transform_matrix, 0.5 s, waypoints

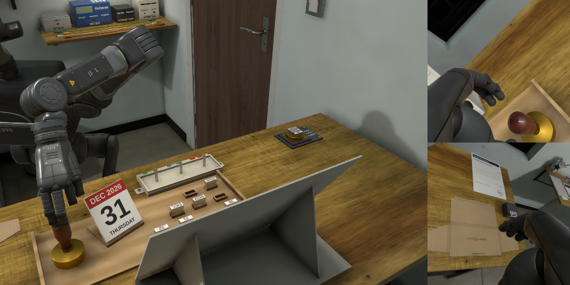R 437 20 1143, 0 0 -100, 100 0 0, 96, tips 15 -12 123, 21 106 124, 4 106 125, -13 107 122, -28 104 102. L 603 325 966, -1 0 -100, -93 -38 1, 55, tips 15 -12 124, 24 -82 125, 6 -82 125, -10 -40 66, -21 -39 60. Base. Camera 1170 647 1475, -85 -2 -52, -2 100 0
right matrix: 0.000 1.000 -0.003 0.437 1.000 0.000 -0.002 0.020 -0.002 -0.003 -1.000 1.143; gripper: 0.096; thumb: 0.015 -0.012 0.123; index: 0.021 0.106 0.124; middle: 0.004 0.106 0.125; ring: -0.013 0.107 0.122; little: -0.028 0.104 0.102
left matrix: 0.378 -0.926 -0.011 0.603 -0.926 -0.378 -0.001 0.325 -0.003 0.011 -1.000 0.966; gripper: 0.055; thumb: 0.015 -0.012 0.124; index: 0.024 -0.082 0.125; middle: 0.006 -0.082 0.125; ring: -0.010 -0.040 0.066; little: -0.021 -0.039 0.060
base: 0.000 0.000 0.000

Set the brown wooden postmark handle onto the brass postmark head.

right matrix: 0.000 1.000 -0.004 0.436 1.000 0.000 -0.002 0.020 -0.002 -0.004 -1.000 1.143
left matrix: 0.383 -0.924 -0.003 0.606 -0.924 -0.383 -0.001 0.321 -0.001 0.003 -1.000 0.960; gripper: 0.053; thumb: 0.015 -0.015 0.124; index: 0.024 -0.079 0.125; middle: 0.006 -0.079 0.125; little: -0.021 -0.039 0.059
